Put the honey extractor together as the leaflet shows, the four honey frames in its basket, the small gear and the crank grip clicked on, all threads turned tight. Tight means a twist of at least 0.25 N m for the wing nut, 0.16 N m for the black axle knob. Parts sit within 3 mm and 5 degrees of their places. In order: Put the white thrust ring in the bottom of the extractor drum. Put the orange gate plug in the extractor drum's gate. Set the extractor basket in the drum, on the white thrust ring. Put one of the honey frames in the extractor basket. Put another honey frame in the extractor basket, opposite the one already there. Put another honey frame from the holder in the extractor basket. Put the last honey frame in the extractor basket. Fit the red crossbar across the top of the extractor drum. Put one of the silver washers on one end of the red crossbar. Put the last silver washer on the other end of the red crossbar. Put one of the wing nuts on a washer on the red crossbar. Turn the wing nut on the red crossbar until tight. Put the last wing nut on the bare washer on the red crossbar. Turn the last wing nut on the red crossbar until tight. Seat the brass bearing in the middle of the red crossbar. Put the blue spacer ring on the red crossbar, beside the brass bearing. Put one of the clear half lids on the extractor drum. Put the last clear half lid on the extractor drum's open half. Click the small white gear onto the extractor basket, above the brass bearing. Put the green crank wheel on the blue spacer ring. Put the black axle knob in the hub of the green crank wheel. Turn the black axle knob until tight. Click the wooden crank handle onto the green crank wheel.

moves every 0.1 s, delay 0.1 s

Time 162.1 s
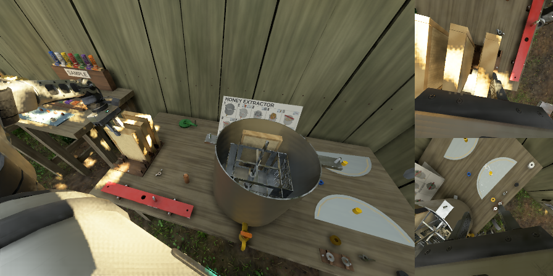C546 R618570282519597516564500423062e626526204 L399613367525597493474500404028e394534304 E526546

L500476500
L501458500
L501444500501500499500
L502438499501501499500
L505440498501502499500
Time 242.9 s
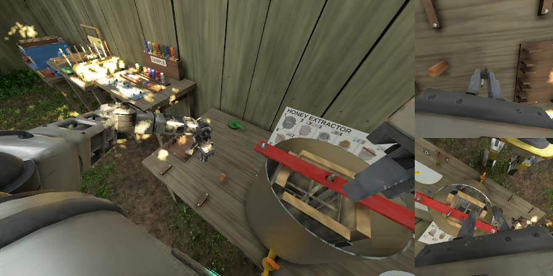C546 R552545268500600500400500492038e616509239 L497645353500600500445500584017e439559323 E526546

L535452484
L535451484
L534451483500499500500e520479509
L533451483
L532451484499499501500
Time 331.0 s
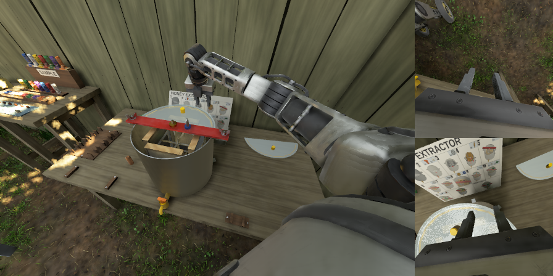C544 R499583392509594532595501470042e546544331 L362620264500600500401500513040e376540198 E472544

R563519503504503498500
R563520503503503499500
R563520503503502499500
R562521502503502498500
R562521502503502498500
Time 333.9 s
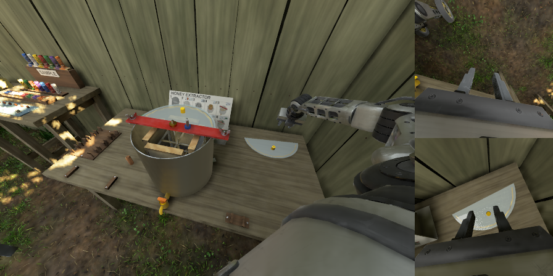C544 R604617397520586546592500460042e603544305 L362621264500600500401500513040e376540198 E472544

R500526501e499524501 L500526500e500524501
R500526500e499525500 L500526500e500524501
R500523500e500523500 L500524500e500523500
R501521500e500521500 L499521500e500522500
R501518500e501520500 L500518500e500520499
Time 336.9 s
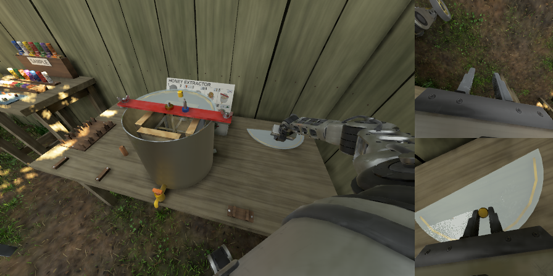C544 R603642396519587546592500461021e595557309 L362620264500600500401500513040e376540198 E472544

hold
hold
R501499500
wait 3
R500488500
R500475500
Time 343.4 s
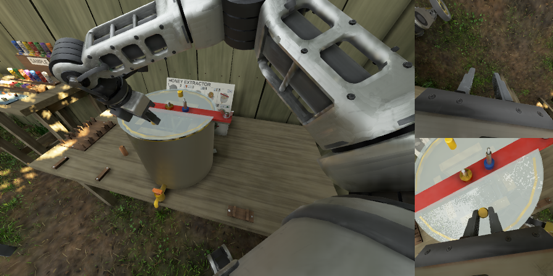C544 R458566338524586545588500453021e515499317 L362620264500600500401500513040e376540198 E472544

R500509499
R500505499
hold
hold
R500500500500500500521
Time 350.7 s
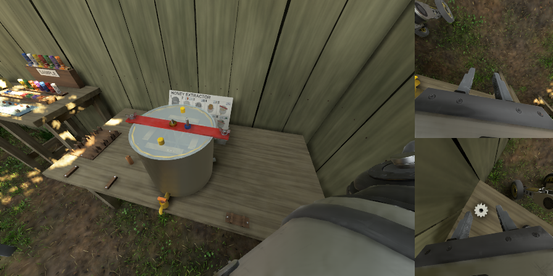C544 R618652280513597478413500450054e616527288 L362620264500600500401500513040e376540198 E472544

R502512502
hold
hold
hold
R499506501
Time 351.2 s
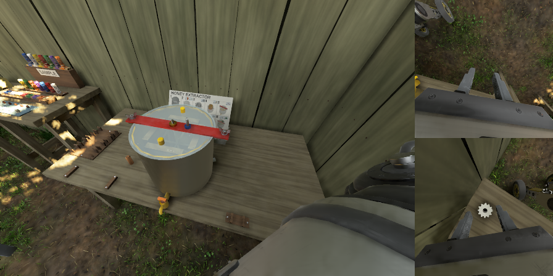C544 R619656281513597478414500449054e615531291 L362620264500600500401500513040e376540198 E472544

R499512501
R499515500
R500515499
R499515500
R500513500
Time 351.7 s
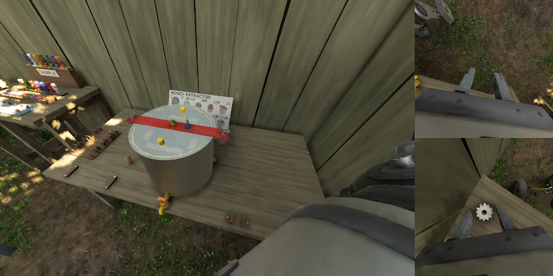C544 R619662281513597478414500449054e613536293 L362620264500600500401500513040e376540198 E472544

R500507500
R500502500
hold
R500500500500500500460
R500500500500500500460
R500500500500500500460
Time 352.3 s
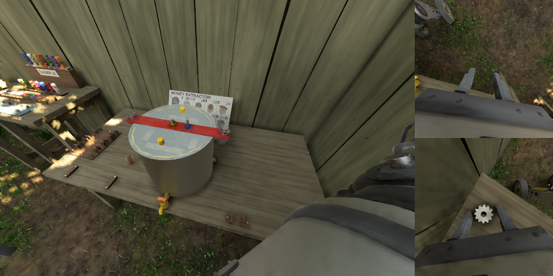C544 R619665281513597478414500449049e612540295 L362620264500600500401500513040e376540198 E472544

R500500500500500500490
R500500500500500500490
R500500500500500500490
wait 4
R500490500
R499478501
R491467505499496500500
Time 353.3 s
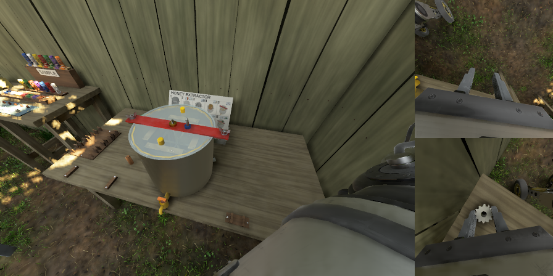C544 R619662281513597478414500449034e612538294 L362620264500600500401500513040e376540198 E472544

R481461510499491500500
R470458517499487499500
R462458521499484499500
R457459523499483499500
R455461524499483500500
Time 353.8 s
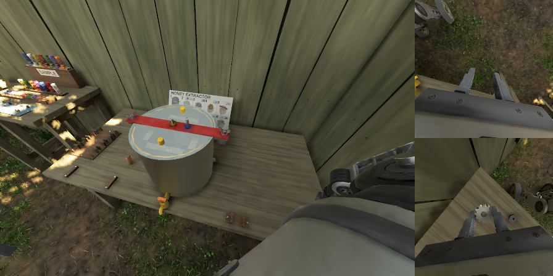C544 R605641289519596480427500432034e616522286 L362620264500600500401500513040e376540198 E472544

R453464524499484500500
R451466524499485500500
R449467524500485500500
R448468524500486500500
R448469524500487500500
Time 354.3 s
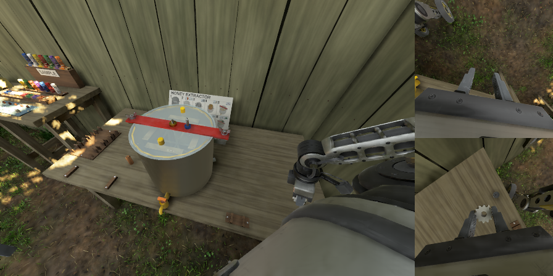C544 R579622302524596486449500414034e616521286 L362620264500600500401500513040e376540198 E472544

R447470524500487500500
R446471524500487501500
R446472524499488501500
R446472525499488500500e466530542
R446473526500488500500e458523543
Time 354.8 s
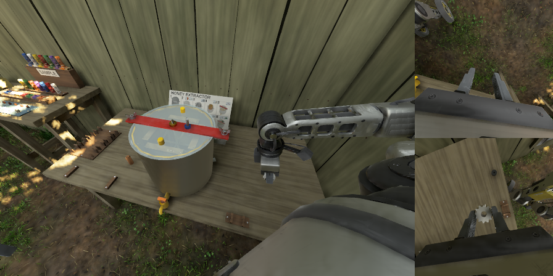C544 R551606314526596491470499404034e608537301 L362620264500600500401500513040e376540198 E472544

R447473526501488501500e454518539
R447474526500489501500e452509536
R447474526500489501500e450493534
R447474527500489501500e448477531
R448475528500489501500e448466526
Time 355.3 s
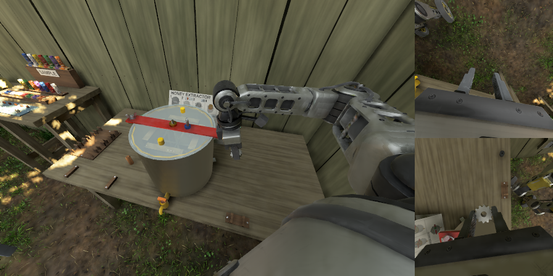C544 R523592328526596497492499400034e583543322 L362620264500600500401500513040e376540198 E472544

R448475529501489501500e449461520
R448475530501489501500e447460513
R448475531501488501500e448467507 Le500500501
R449476532500489501500e446479503
R449477532500489501500e447479497
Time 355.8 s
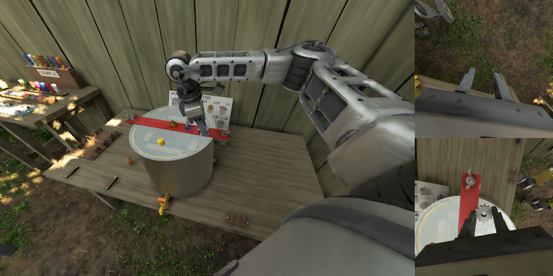C544 R495578344526596503513500401034e554524332 L362621264500600499401500514040e376539199 E472544

R450478533501489501500e444481493
R452480532501489501500
R457484529500490501500
R464491525501492500500
R477500516501495500500
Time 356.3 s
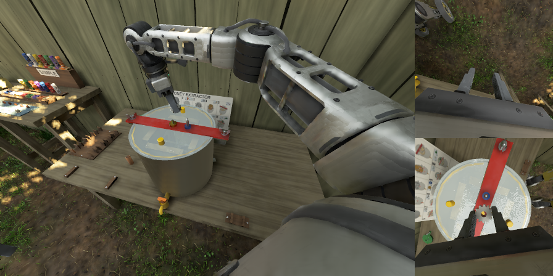C544 R469567360524597507531499405034e524517327 L362620264500600500401500513040e376540198 E472544

R490508508
R498509503
R500505501
hold
hold
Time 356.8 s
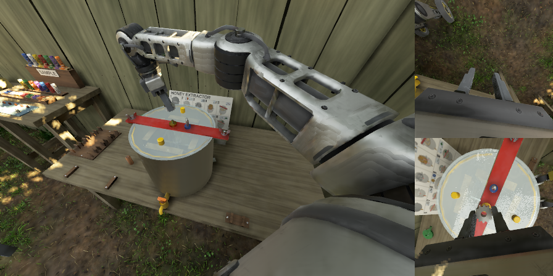C544 R465569364524597509534500406034e514519323 L362620264500600500401500513040e376540198 E472544

R500509500
R500517499
R499522499500499500500
R499523499
R499520499
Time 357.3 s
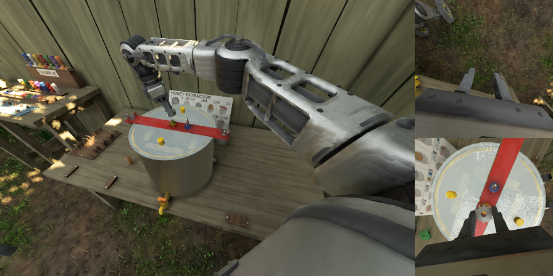C544 R465576363524597509535500406034e514522324 L362620264500600500401500513040e376540198 E472544

R500514500
R500511500
R500510500
R499506499
hold
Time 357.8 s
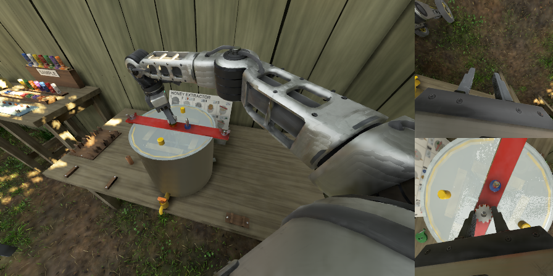C544 R465584363524597509534500406034e515526324 L362620264500600500401500513040e376540198 E472544

hold
R500500500
hold
R500502500
R499504500
R499506500
R499507500
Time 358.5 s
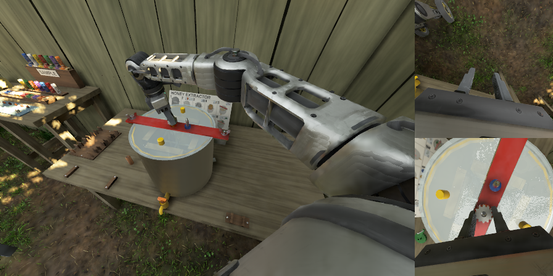C544 R464585363524597509534500406034e514527324 L362620264500600500401500513040e376540198 E472544

R499508500
R499510500
R499512500
hold
hold
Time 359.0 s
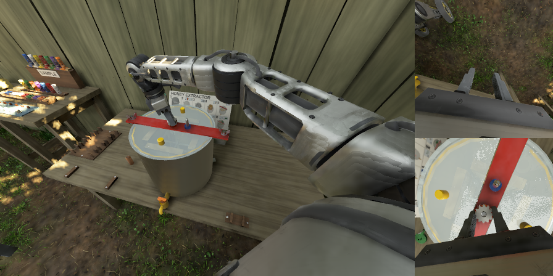C544 R464586364524597509534501406034e514528324 L362620264500600500401500513040e376540199 E472544

R499514500
R499516500
R499517500
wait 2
R499519500
R499522500
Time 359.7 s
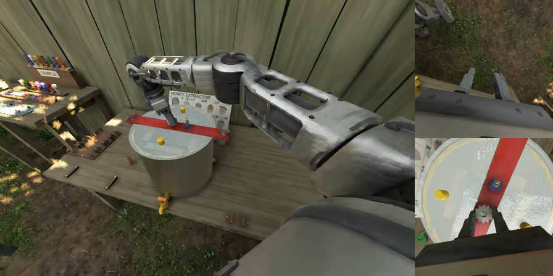C544 R464586364525596510534501406035e513528325 L362620264500600500401500513040e376540199 E472544

hold
R500519500
hold
hold
R500509500498500501519
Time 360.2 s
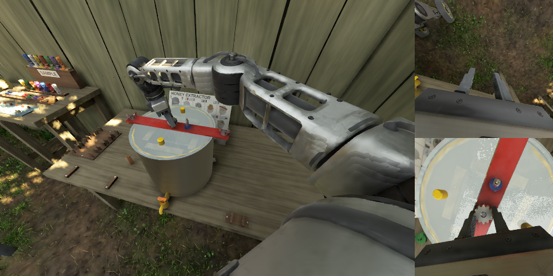C544 R464587364524596510534501406034e513528325 L362620264500600500401500513040e376540199 E472544

R500502500
R501498501
R501492500
R500488499501500500500
R500482501
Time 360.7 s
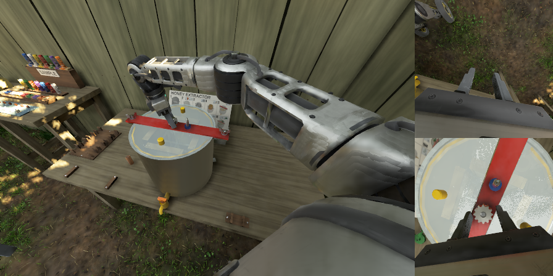C544 R464586363524597508534500406053e515528324 L362620264500600500401500513040e376540198 E472544

R502482502501500500500
R505487502
R504493501
hold
hold
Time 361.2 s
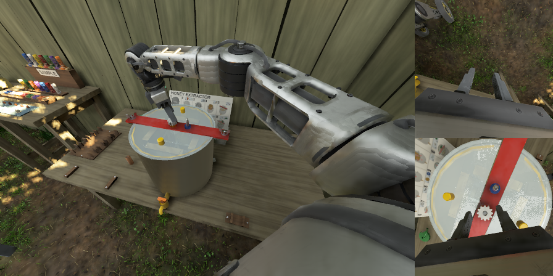C544 R466579364524597510534501406053e516524325 L362620264500600500401500513040e376540198 E472544

R500501500500500499462
hold
R500502500
hold
hold
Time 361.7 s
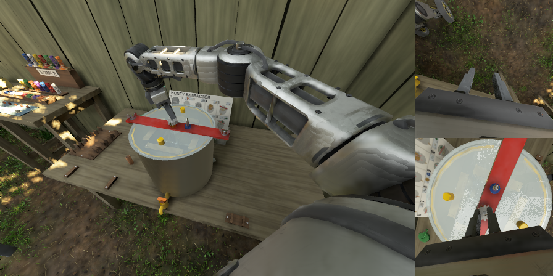C544 R466580364525596510534501406015e516524325 L362620264500600500401500513040e376540198 E472544

R500504500
R500508500
R500511500
R500511500
R500512500
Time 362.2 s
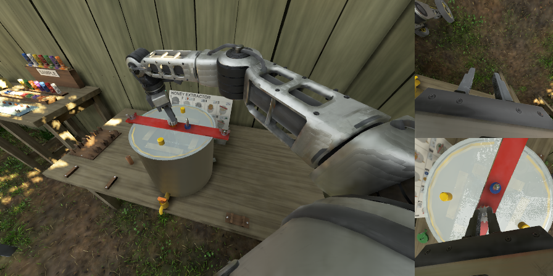C544 R466583364525596510534501406015e516526325 L362620264500600500401500513040e376540198 E472544

R500516500
R500520500
R501523500
R501524500
hold
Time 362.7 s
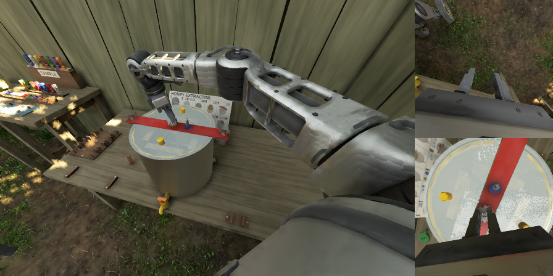C544 R465583365524596511534502406015e515526326 L362620265500600500401500513040e376540199 E472544

hold
R501517500
R501510500
R500504501
R501498501500500500539
R500496500
hold
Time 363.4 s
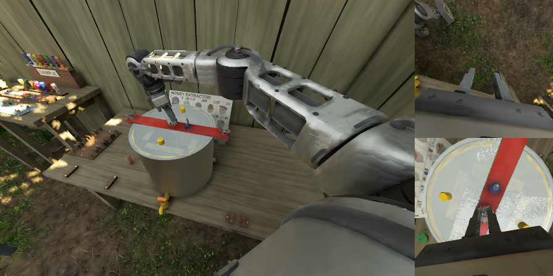C544 R466582364525596509534501406030e516525325 L362620264500600500401500513040e376540198 E472544

R497501499
R496505498499500500500
R497510499
R499512500
R500508500
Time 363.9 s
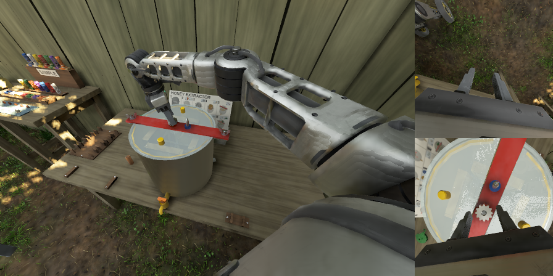C544 R465584363524597509534500406054e515526324 L362620264500600500401500513040e376540198 E472544

R500503500
hold
R500500500500500500460
R500500500500500500460
R499500500500500500465
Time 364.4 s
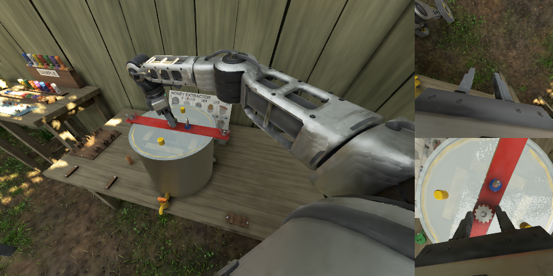C544 R465586363525597509534500406035e514528324 L362620264500600500401500513040e376540198 E472544

hold
hold
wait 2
R500499500
R500497500
hold
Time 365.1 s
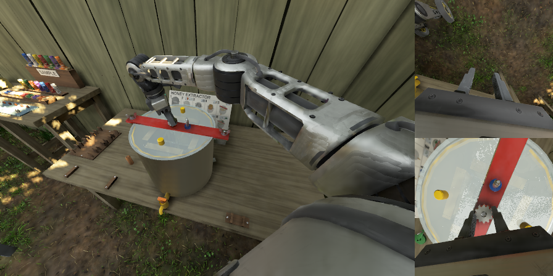C544 R465586363525597509534500406034e514528324 L362620264500600500401500513040e376540198 E472544

hold
R500500500
hold
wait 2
R500499500500500500520
R500498500
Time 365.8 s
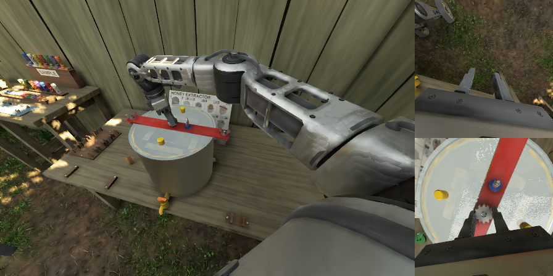C544 R465586363525597509534500406034e514528324 L362620264500600500401500513040e376540198 E472544

R499497500
hold
hold
R501500500
R501496500
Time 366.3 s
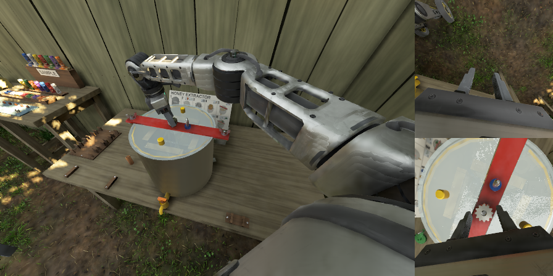C544 R464585363525597509534500406054e514527324 L362620264500600500401500513040e376540198 E472544

R500487500
R504479499500501500484
R515477496500502499500
R531480494501505497500
R549486492501509496500
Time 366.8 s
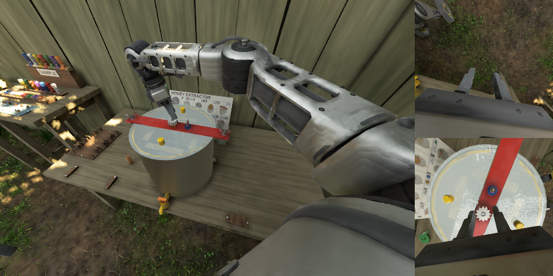C544 R469576362526596509532500405038e518523325 L362620264500600500401500513040e377540198 E472544

R561491490501511495500
R567494489501512495500e560485508
R567495488500511495500e557483502
R564494488500510495500e554482496
R557495489500508496500e548486493
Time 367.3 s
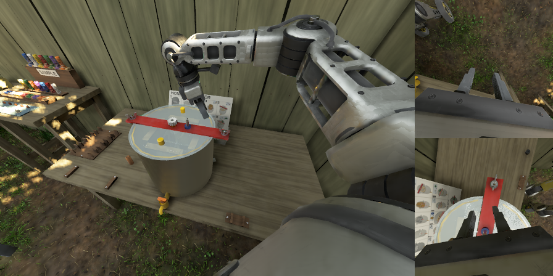C544 R498572357534594506515500401038e547515331 L362620264500600500401500513040e376540198 E472544

R543496491499505497500e537493493
R527497494e524499495
R512499498
hold
hold
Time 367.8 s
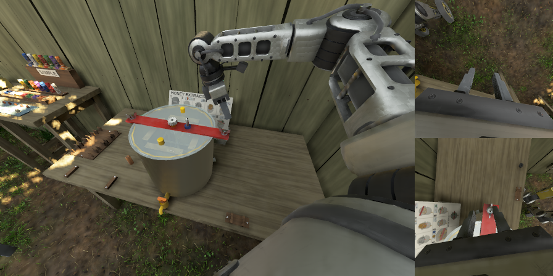C544 R518570354538592502507500400038e564512328 L362620264500600500401500513040e376540198 E472544

hold
hold
B499500506
B496500517
B492500531
R499499499 L499500498 B488500544
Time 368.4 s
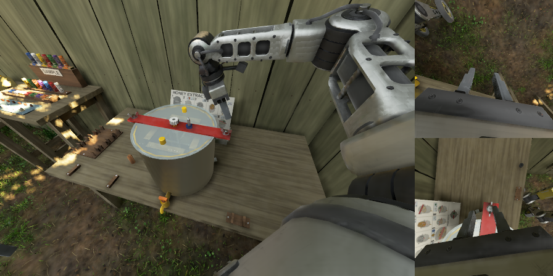C544 R518570354538592502507499400038e564512328 L362620264500600499401500513040e376540198 E472544

R499499499 B486499556
B484499565
R499500500 B482499571
L500500499 B481499574
B481498574
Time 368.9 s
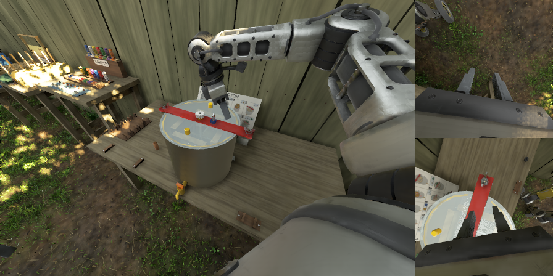C544 R517570354538592502507499400038e564512328 L361620264500600500401500513040e376540198 E472544

B482498571
B484499565
B486500556
L500500501 B489500546
L501500501 B492499534
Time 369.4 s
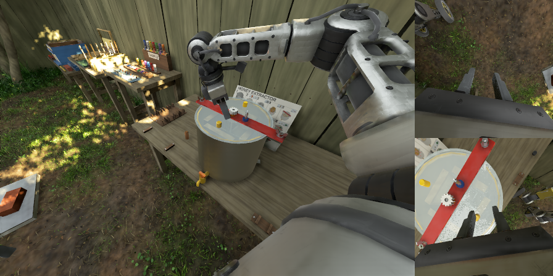C544 R517570354538592502507499400038e564512328 L361620264500600500401500513040e377540198 E472544

R501500501 B495499520
R502500501 L501500502 B499500506
B504500500
B510500501
B516500503
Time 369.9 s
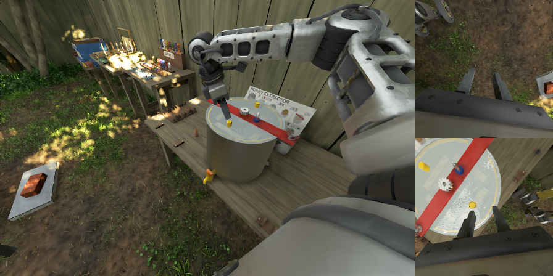C544 R518570354538592502507500400038e564512328 L362620264500600500401500513040e376540198 E472544

B522501504
B527501505
B532500506
R500501500 B537500507
L500500501 B542500508
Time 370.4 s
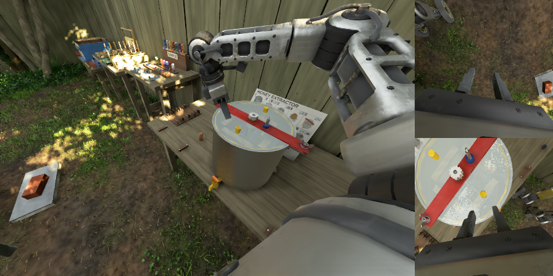C544 R518570354538592502507500400038e564512328 L362620264500600500401500513040e376540198 E472544

B547500509
B551500510
B555501511
B559501512
B563501512
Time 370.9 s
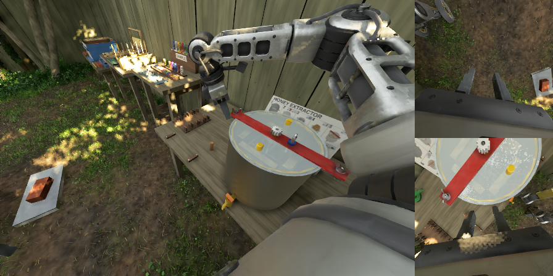C544 R518570354538592502507499400038e564512328 L362620264500600500401500513040e376540198 E472544

B566501512
B568501513
B570501513
B572501514
B573501514
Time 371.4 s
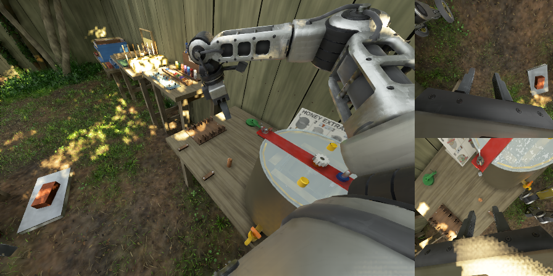C544 R518570354538592502507499400038e564512328 L362620264500600500401500513040e376540198 E472544

B574501514
B575501514
B575501514
B574501514
B573501514
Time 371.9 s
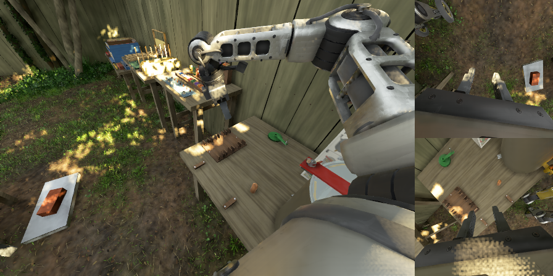C544 R518570354538592502507499400038e564512328 L362620264500600500401500513040e376540198 E472544

B572501514
B571500514
B568500513
B565501512
B562501512
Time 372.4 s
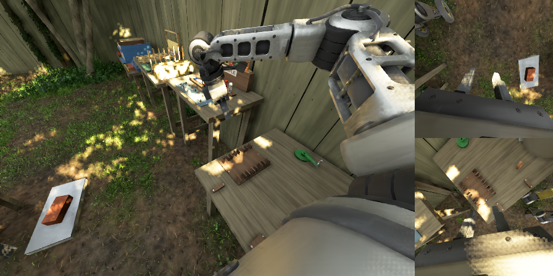C544 R518570354538592502507499400038e562512331 L362620264500600500401500513040e375540201 E472544

B559501512
B556500511
B552500509
B547500508
B542501508
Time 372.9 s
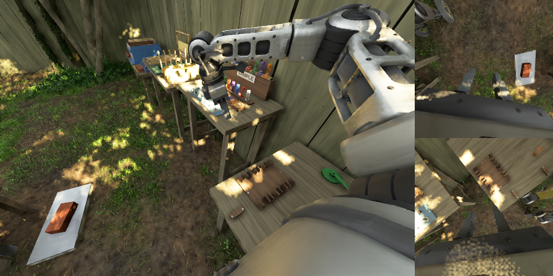C544 R518570354538592502507499400038e564512328 L362620264500600500401500513040e376540198 E472544

B537501508
B532500506
B526500505
B521500504
B516500503
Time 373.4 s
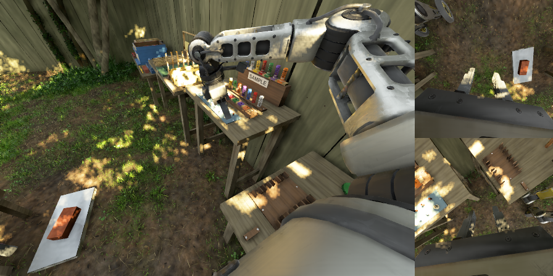C544 R518570354538592502507499400038e564512328 L362620264500600499401500513040e376540198 E472544

B510500502
hold
B493500500
B478500500
B462500500
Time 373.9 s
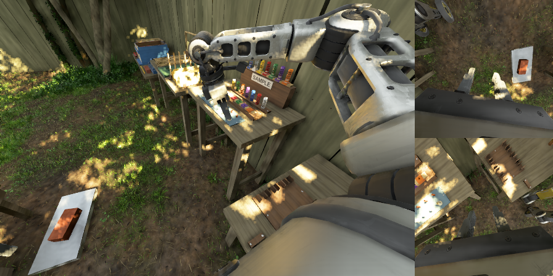C544 R518570353538592502507499400038e564512327 L362620264500600499401500513040e377540198 E472544

B451500501
B445500501
B446500501
B454500500
B466500500
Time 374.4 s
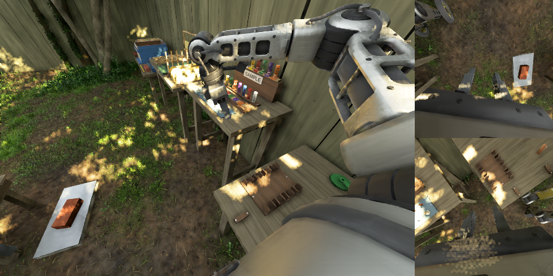C544 R518570354538592502507499400038e564512328 L362620264500600500401500513040e376540199 E472544

B482500500
hold
hold
hold
hold
